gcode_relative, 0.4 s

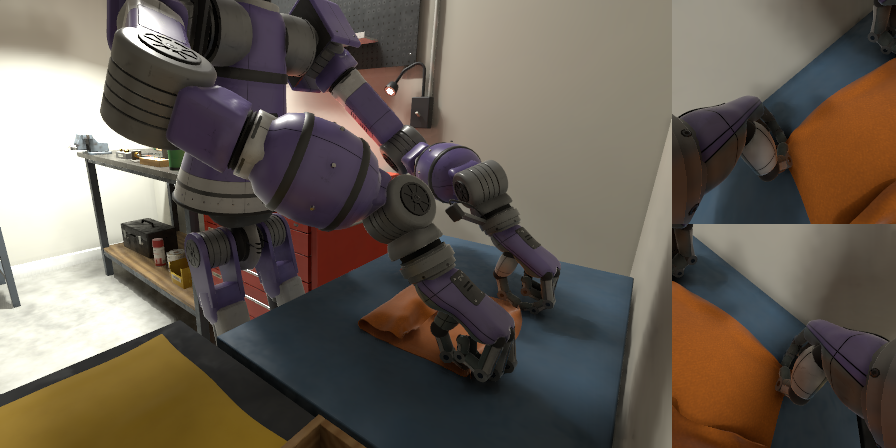R 547 -117 856, 0 0 -100, 100 6 0, 0, tips 18 38 106, 20 52 107, 7 44 67, -10 40 59. L 552 96 855, 0 0 -100, -99 12 0, 0, tips 17 -38 105, 19 -51 107, 7 -44 68, -10 -41 59. Base. Camera 657 -509 1156, -61 74 -28, 76 64 1

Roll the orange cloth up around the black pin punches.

T1 G91 G1 X-19.6 Y2.1 Z23.1 A0.5 B0.3 C0.0 S0.3
T1 M100 (middle) 0.0 0.1 -2.8
T1 M100 (ring) 0.0 1.8 -3.1
T2 G91 G1 X-18.7 Y-0.9 Z24.0
T2 M100 (middle) 0.1 -0.1 -3.7
T2 M100 (ring) 0.0 -0.3 -1.8
